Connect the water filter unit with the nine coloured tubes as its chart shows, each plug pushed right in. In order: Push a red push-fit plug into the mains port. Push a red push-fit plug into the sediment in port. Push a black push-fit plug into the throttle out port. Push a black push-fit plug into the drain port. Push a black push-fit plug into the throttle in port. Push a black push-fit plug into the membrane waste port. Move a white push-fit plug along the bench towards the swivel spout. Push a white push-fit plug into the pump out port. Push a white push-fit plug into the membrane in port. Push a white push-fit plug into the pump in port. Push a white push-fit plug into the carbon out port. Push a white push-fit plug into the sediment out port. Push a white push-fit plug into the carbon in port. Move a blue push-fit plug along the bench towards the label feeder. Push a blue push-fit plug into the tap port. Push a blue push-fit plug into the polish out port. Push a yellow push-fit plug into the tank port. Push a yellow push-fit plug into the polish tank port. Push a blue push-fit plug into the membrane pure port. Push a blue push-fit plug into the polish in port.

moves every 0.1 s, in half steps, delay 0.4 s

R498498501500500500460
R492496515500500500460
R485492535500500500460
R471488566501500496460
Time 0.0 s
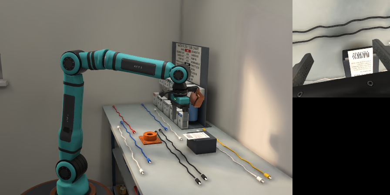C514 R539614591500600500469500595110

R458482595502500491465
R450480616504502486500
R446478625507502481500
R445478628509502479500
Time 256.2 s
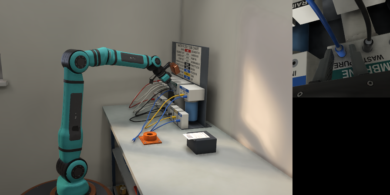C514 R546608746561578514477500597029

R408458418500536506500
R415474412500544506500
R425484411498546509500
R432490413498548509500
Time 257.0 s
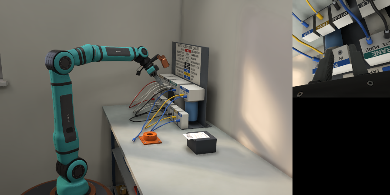C514 R522594725558581494510500599029

R452498418502546508500
R452500418502548508500
R454504418502548508500
R456508417502548506500
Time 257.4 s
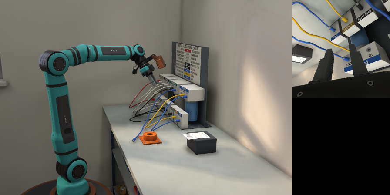C514 R513594711551584480537500593029

R456508417504548505500
R457512416504548505500
R457518416504548507500
R460524418505546505500
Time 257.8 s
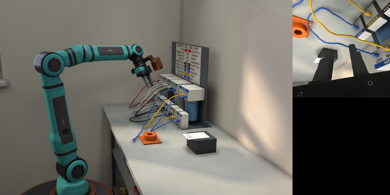C514 R506594697541586469560500580029

R460530418505546505500
R461538415505546505500
R461544415505548505500
R461554415505548505500
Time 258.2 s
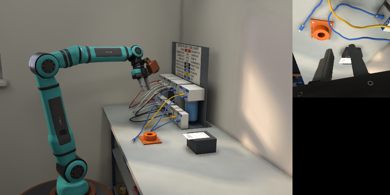C514 R499597683528588462580500560029

R463562415505546503500
R463574415505546503500
R466586416506546500500
R469598421506542500500
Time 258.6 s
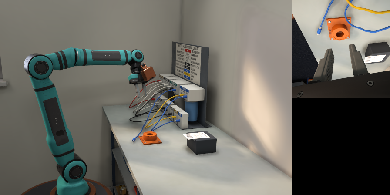C514 R493605669516590460593500536029

R473604427504538501500
R477602440502530501500
R483594455502522501500
R490574472502514499500
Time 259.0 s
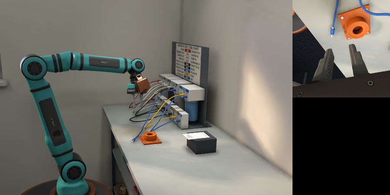C514 R488619655504592461599500510029

R493552483
R495530491
hold
hold
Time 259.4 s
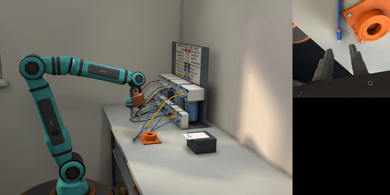C514 R485635646498593463600501495029

hold
R498498501
hold
hold
